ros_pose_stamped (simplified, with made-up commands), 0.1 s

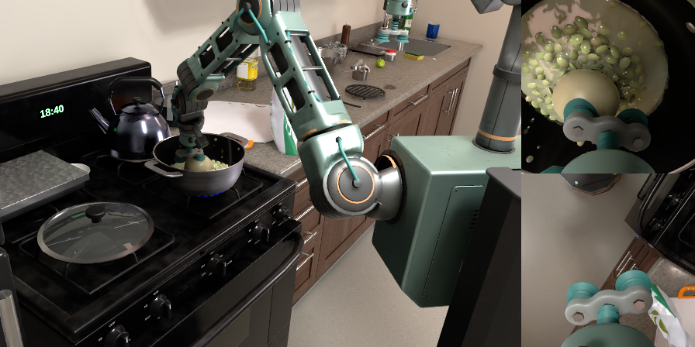R 458 25 442, 0 0 -100, 0 100 0, 40. L 538 490 108, 27 0 -96, -2 100 0, 0. Camera -635 544 675, 87 -18 -46, -17 -98 6
right_pose: {position: {x: 0.4582, y: 0.0246, z: 0.4421}, orientation: {x: 0.000, y: 1.000, z: 0.000, w: 0.000}}
right_gripper: {position: 0.0400}
left_pose: {position: {x: 0.5376, y: 0.4897, z: 0.1076}, orientation: {x: -0.009, y: 0.991, z: -0.001, w: 0.134}}
left_gripper: {position: 0.0000}

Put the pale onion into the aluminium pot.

right_pose: {position: {x: 0.4580, y: 0.0243, z: 0.4423}, orientation: {x: 0.000, y: 1.000, z: 0.000, w: 0.000}}
left_pose: {position: {x: 0.5376, y: 0.4897, z: 0.1076}, orientation: {x: -0.004, y: 0.991, z: 0.007, w: 0.134}}
left_gripper: {position: 0.0400}
